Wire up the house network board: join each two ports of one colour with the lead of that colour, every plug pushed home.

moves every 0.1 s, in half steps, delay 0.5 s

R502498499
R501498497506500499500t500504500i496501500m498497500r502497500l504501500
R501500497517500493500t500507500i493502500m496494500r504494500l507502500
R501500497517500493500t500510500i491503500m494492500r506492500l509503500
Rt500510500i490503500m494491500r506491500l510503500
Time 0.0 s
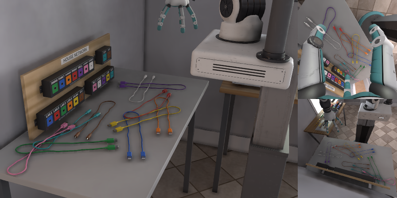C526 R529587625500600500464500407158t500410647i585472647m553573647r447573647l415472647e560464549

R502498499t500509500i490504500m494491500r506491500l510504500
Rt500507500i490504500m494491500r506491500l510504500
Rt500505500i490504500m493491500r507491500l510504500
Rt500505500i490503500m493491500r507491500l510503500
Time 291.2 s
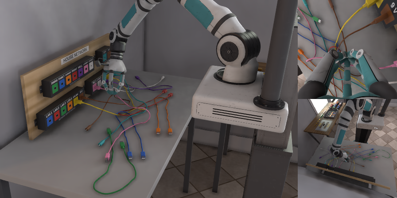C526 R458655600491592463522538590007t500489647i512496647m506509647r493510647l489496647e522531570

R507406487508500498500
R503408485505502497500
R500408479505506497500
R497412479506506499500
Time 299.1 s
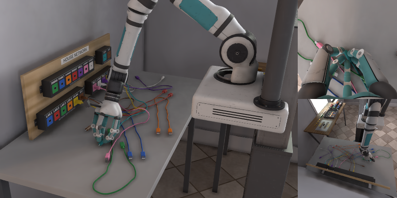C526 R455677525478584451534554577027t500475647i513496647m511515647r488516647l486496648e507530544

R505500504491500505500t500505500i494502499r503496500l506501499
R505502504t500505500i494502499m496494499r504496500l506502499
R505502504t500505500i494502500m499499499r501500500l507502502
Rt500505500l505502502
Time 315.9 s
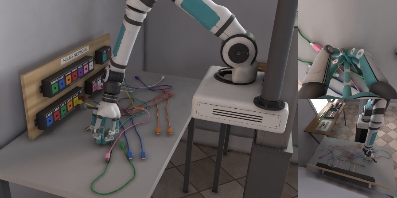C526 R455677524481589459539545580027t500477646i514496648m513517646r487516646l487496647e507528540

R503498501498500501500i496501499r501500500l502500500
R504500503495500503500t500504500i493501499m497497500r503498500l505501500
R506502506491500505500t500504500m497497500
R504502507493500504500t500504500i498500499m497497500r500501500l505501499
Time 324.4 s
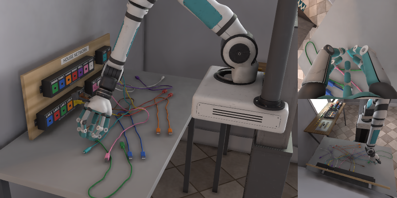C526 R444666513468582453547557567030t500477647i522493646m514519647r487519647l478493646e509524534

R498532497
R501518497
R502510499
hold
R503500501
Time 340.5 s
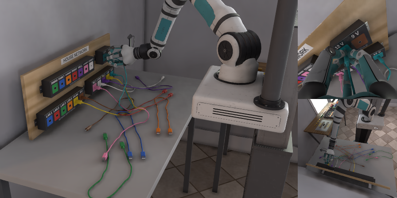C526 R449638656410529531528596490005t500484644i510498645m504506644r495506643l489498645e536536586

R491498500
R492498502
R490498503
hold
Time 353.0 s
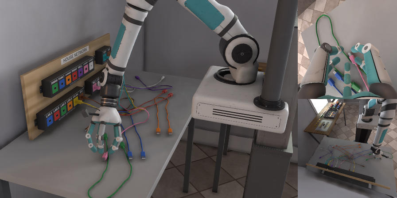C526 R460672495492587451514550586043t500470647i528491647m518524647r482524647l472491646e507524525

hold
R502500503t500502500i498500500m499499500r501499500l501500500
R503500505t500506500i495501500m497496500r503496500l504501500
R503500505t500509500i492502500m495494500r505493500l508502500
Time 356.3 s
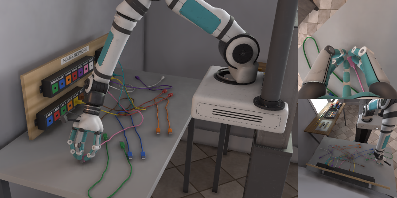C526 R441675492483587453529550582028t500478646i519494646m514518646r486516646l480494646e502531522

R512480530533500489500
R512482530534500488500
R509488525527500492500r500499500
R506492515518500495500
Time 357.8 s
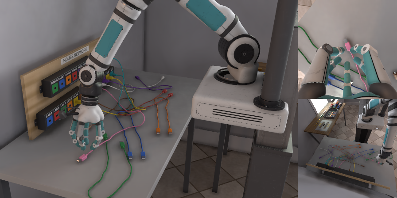C526 R444668501493598480533521592036t500474646i525492646m515522647r485521647l475492647e508524517

R507496526 B499512500
R508498527 B499514500
R512498530 B499515500
R510498531 B499515500
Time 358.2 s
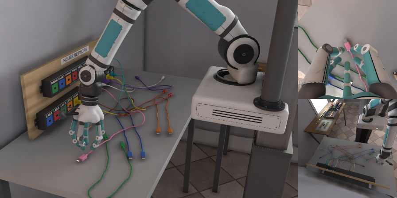C526 R445668501493598480533521592036t500474646i525492646m515522647r485521647l475492647e508523516

R510498531 B499515501
R510498531 B499515501
R511498528 B499514500
R510498526 B500513500
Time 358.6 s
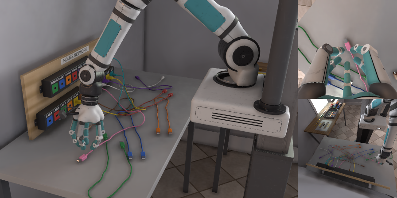C526 R444668501493598480532521592036t500474646i525492646m515522647r485521647l475492647e507523513

R509498525 B500512500
R507498521 B499511500
R507498517 B499509500
R507498512 B499507500
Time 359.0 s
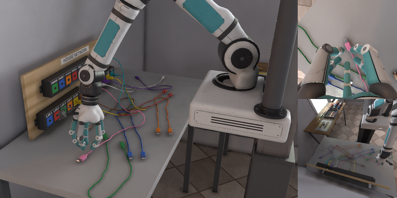C526 R444668501493598480532521592036t500474646i525492646m515522647r485521647l475492647e506522511

R505498509 B500504500
R503498505
R502498503
hold
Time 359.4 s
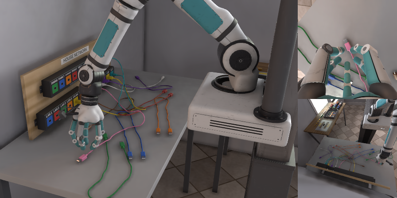C526 R444668501493598480532521592036t500474646i525492646m515522647r485521647l475492647e505522508

hold
hold
R501498502500510500500t500503500i498501500m499497500r502498500l503500500
R497498504500518500500t500504499i496502499m497495498r504495498l506501498
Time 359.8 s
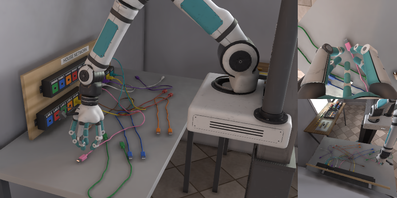C526 R444668501493598480532521592036t500474646i525492646m515522647r485521647l475492647e505521508

R497498502500520500500t500514494i482506491m488483490r512483490l520506490
R497498502500520500500t500501500i499501500m499499500r501499500l501500500
R498498501500516500500t500505497i492503496m495494496r505493496l508503496
R500498500500510500500t500494504i508498505m505508505r494508505l491497505
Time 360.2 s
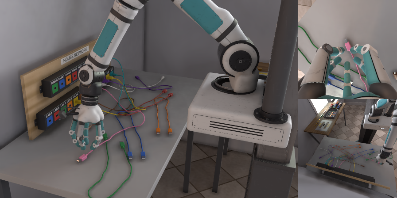C526 R444668501492598480535521591036t500474646i524492646m515521647r485521647l475492647e505521508

R501498502t500496502m504505503
hold
hold
Ri501499500
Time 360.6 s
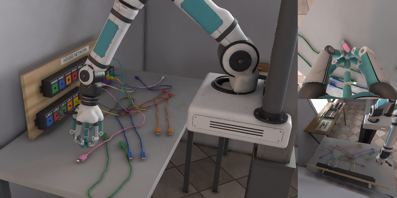C526 R443668501490598481548521585018t500481644i517495643m510513643r490513644l484495643e505521508

hold
hold
R498512492
R494528485
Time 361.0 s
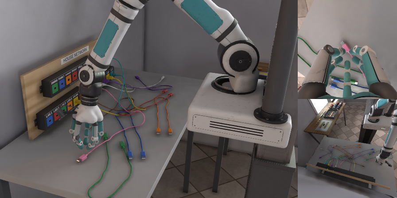C526 R443668501490598482549521585029t500477646i522493647m513518646r486518647l479493646e505521508

R492534486502500499500
R494530490503500498500
R498524492504500500500
R500518496504500500500
R502510499
R503504501
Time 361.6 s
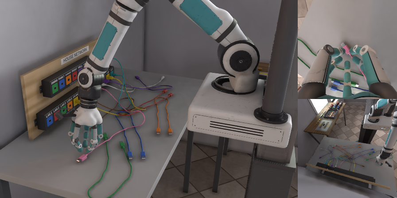C526 R442672499490598482549521585030t500477646i522493646m513518646r486518647l479493647e501525506

hold
hold
R505502504i497501500m498498500r502497500l503501500
R506502506i496502500m497497500r503496500l505502500
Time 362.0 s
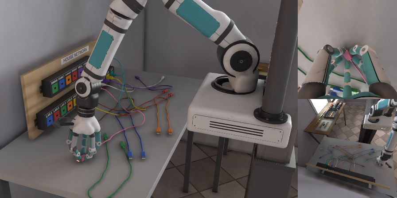C526 R441678497491598485549518585030t500477646i522493646m513518646r486518647l479493647e499528505

R506502506
Rt500501500i495502500m497496500r501500500l505502500
Ri495501500m497496500l505502500
Ri495501500m501500500l505501500
Ri495501500m501500500l505502500
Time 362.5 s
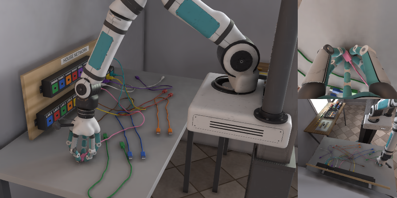C526 R441678498491598485549518585029t500476647i521493646m513518646r487517647l479493647e499528505

R504502503i495502500m501501499l501500499
R504494503496500500500t500507497i492502496m494492496r505493496l509503495
R505486504491500505500t500517491i480506485m486480486r513482487l522507484
R507474508484500509500t500525485i469509473m479472476r520473476l534510473
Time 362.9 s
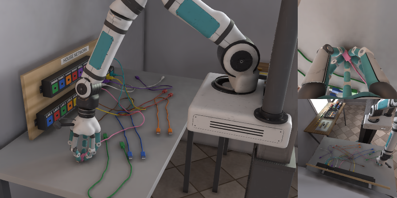C526 R441678498491598485549518585027t500474647i516495647m511515647r488516647l485495647e499528505

R508466510481500511500t500522486i468511472m479472474r520473475l535511471
R507468508485500510500m480474475
R504476507490500508500t500522486
Rr519476477
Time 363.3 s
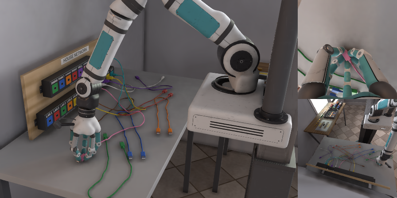C526 R441677498490598482549520585024t500477646i513496647m511514646r489515646l485496647e499527507

hold
R503498501
hold
R503496501
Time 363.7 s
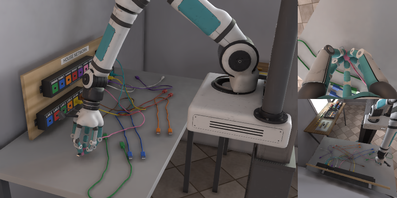C526 R442671499483594472547533582017t500480645i512495646m509511645r490511644l486495647e503523511

hold
hold
R503462501t500526482i464513466m478471469r522472470l539514464
R503422501t500527481i463513464m477470467r523471468l540514462
R505392504i463513463r523470468l540514461
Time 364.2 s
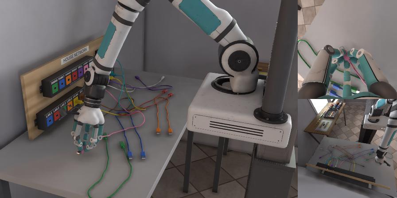C526 R442670500483594471547534581017t500480645i512495646m509511644r490511644l486495647e504523511

R506384510499504498500m477470467
R506392540497516499500t500528480
R512412571497528502500
R517446600495538503500
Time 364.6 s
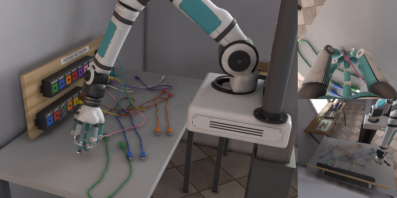C526 R442665500482594471547534581016t500480645i512495646m509511644r490511644l487495647e509518510

R519474617494546506500
R521492624494548506500
R521494624497550506500
R521494624497550506500
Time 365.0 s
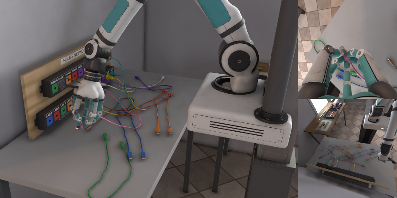C526 R443642506480594471553535577016t500480645i512495646m509510644r491511644l487495646e525506511

R521494624498550508500
R520494622498550508500
R520494622499548507500
R520494622501548506500
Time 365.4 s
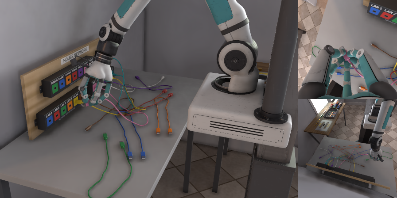C526 R446636531467591476574541553016t500480645i512495646m509510644r491511644l487495646e531504519

R519494620501550506500
R517494621502550508500
R514496620502548508500
R494498618502544508500
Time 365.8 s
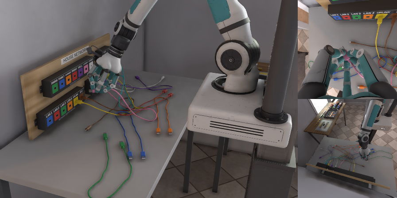C526 R450635558455589488586547521016t500480645i512495646m509510644r491511644l487495646e535505526

R472504607503538505500
R452508575504524503500
R443508538
R453506515
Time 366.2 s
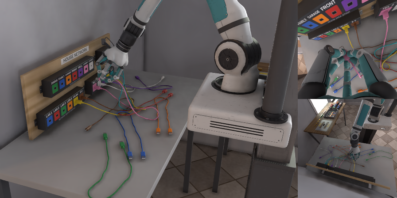C526 R453634585449586506585551489016t500480645i512495646m509510644r491511644l487495646e536507534

R472502507
R486500503
R496498500
hold
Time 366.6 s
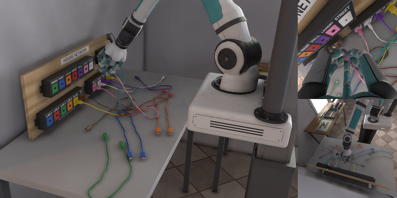C526 R446636606449584519579554470016t500480645i512495646m509510644r491511644l487495646e529514541

hold
hold
hold
hold
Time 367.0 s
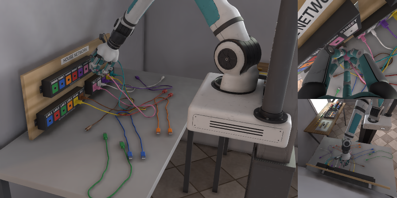C526 R440637608449584519579554471016t500480645i512495646m509510644r491511644l487495646e527516542

R501498497
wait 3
R490498503
R481498506498500501500
R482498505
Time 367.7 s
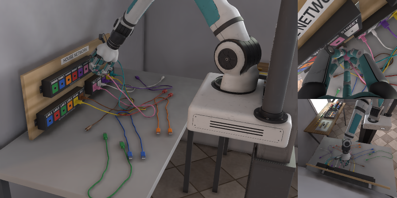C526 R440636607449584519579554471016t500480645i512495646m509510644r491511644l487495646e527516542

R490496503
R495496503
R497498502
R494498501
R492496502499500498500
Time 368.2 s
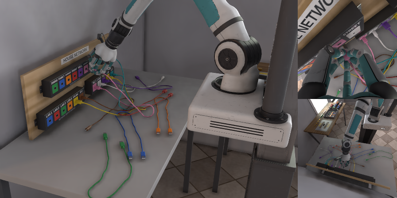C526 R437637608449584519579554470016t500480645i512495646m509510644r491511644l487495646e525518543

R489496501499500494500
R488496502499500494500
R488496502498500497500
R492498502499500498500
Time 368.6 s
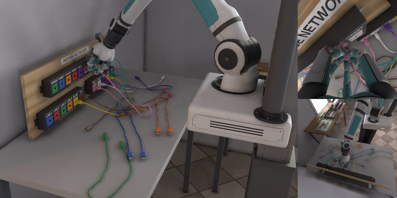C526 R435636609449584519579554470016t500480645i512495646m508510644r491511644l487495646e524518543

R492498502
hold
hold
R498498501t500525483i466511468m479472471r521473472l537512466
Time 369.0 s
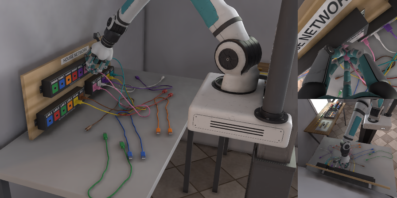C526 R434636609452586518580551469016t500480645i512496645m508511644r491511644l487496646e523520544

R502498499t500515492i481507485m488484487r512484487l522507483
R503498498501498506500t500502500i502500498m500501499r501501499l500500497
R503500496505498513500t500497502i510498501m505508502r496507502l492498500
R505500497506500515500t500496502i511497501m505509502r496508502l491497500
R505502497506500515500i510496502m505508503r496507503l491497501
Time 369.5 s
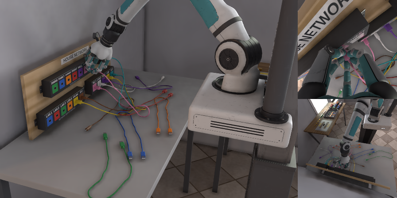C526 R434636609453586518581550469016t500480645i512496645m508511644r491511644l487496646e523520543

R505502497504500516500t500497502i504498501m502504502r498504502l496498501
R508502498506500515500t500498501m500500501r499500501l499500501
R508502498506498515500i499501500m499499500r500499500
R505500497506498515500
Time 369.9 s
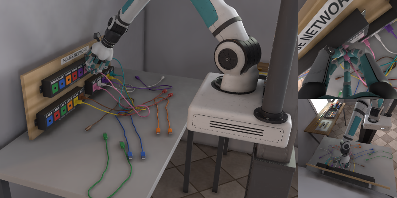C526 R434636609447583519578556471022t500479646i517495645m511515645r489515645l483495645e524518543

R503500498506500515500
R505500497506500519500t500501499i499500500
R505500497508500523500t500502499
R508502498510500526500
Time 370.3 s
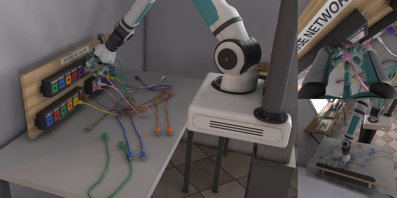C526 R435636609439576523571565474033t500475648i523492647m514520647r486520647l477492647e526518544

R508504498512500530500
R509504500512500534500
R507502501510500526500
hold
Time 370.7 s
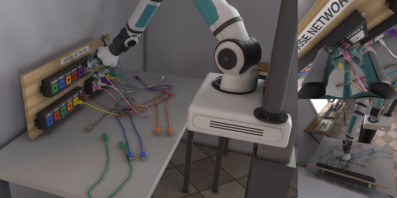C526 R435637608429566525562575477032t500476647i522493647m514519647r486519647l478493647e526518545

hold
R506496494m499498499r501499499l502500499
R509496495t500504500i496501500m497496499r503496499l505501499
Rt500505500i495502500m497495500r504495500l506502500
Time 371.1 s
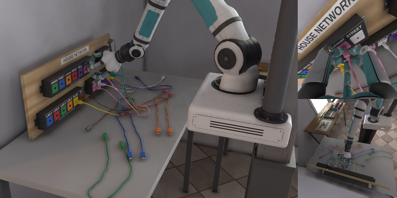C526 R436637608417547530544588483031t500477647i522493647m514519647r486519647l478493647e525522549

Rt500505500r503496500
R500498500t500505500i495502500m497496500r503496500l504502500
R496496500t500505500i495502500m497495500r503496500l505502500
R490496503t500505500i495502500m497495500r503496500l506502500
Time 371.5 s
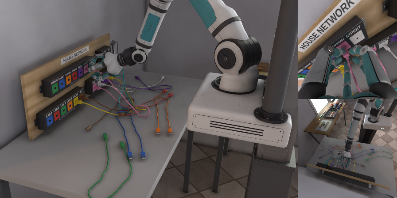C526 R437637608416544531541590485030t500477647i522493647m513519647r486519647l478493647e526522549

R484496504t500505500i495502500m497495500r503496500
R481496506t500501500i498500499m499499499r501499499l502500499
R475492509t500513492i479506486m487482486r512482486l521506486
R467492511t500525480i463510467m478468467r522468467l537510467
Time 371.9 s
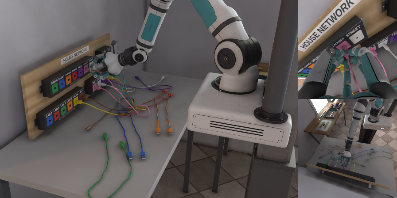C526 R437637608416544531541590485018t500483647i516495647m510514647r490514647l484495647e525522549

R462490514t500533470i455513451m473460450r527460451l545512450
R472492511t500532471i456512452r525461453l544512451
Rt500531473i457511453m475461452l544510453
Rt500530474
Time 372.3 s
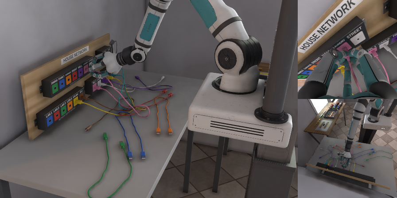C526 R435637609416545530542589484013t500488647i514497647m508514648r492513647l486497648e525523549

Ri457511454
hold
hold
hold
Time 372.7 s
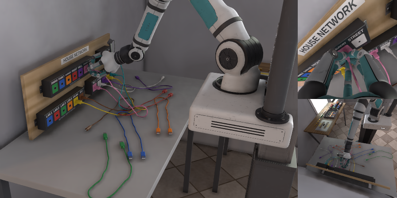C526 R434636609416546530543589484009t500491644i513499645m506513646r495513645l488499645e524523549

hold
R481494506t500517488i474507480m485476480r515476481l527506480
R489496504t500501500i499500500m500499500r500499500l501500500
R497498502t500499500i501500500m500501500r500501500l499500500
R502498499
R503498498t500500499m500499499r500499499l500500499
R508498498t500500499i500500499m500499499r500499499l500500499
R515494494t500496499i503498499m502503499r497502499l496498499
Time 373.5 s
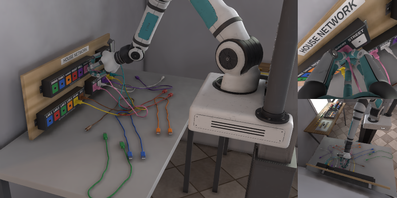C526 R434636609416546530543589484010t500490644i513499646m506513646r494513645l488499646e524523549

R522488490499500498500t500490500i507496499m505504499r495504500l492495499
R530470488494498485500t500490502i508494500m505504500r495504501l492495500
R539454483487498468500i505496501r496503501l495496501
R548452480490498465500r497501501
